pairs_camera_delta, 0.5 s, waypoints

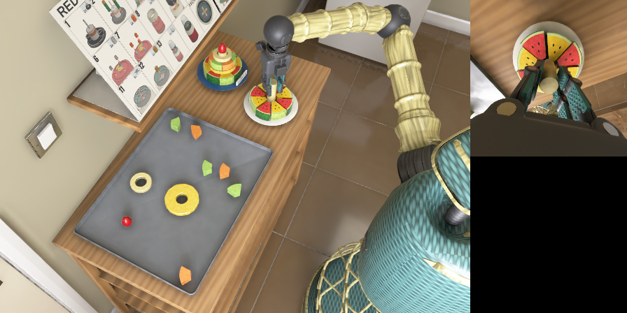R 123 -232 1433, 0 54 84, 93 -31 20, 27. Camera 2036, 1 -54 -84

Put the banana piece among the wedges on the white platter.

position x=+0 y=+7 z=+10 grip=-2
